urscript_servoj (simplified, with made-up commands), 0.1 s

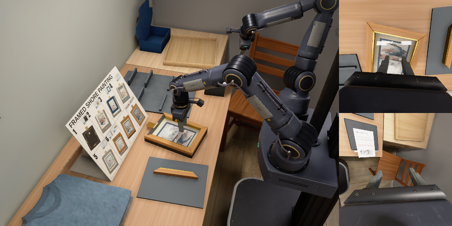R joints -27 -5 -25 118 118 -72 10, 355 -396 277, 15 -57 -81, 21 -78 58, 76. L joints -19 50 -8 80 -13 61 19, 520 91 90, -10 0 -99, 5 100 0, 34. Torso joints 467. Base. Camera 256 1134 1080, 23 -73 -65, -95 -31 1
right: servoj([-0.4790, -0.0864, -0.4301, 2.0610, 2.0636, -1.2497, 0.1749])
right: rq_move(79)
left: servoj([-0.3385, 0.8785, -0.1443, 1.4044, -0.2346, 1.0592, 0.3358])
left: rq_move(175)
set_torso([0.467])
set_base([0.000, 0.000, 0.0000])

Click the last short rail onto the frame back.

left: servoj([-0.2775, 0.7318, -0.1787, 1.6231, -0.3105, 0.8493, 0.3554])
set_base([0.000, 0.000, 0.0002])
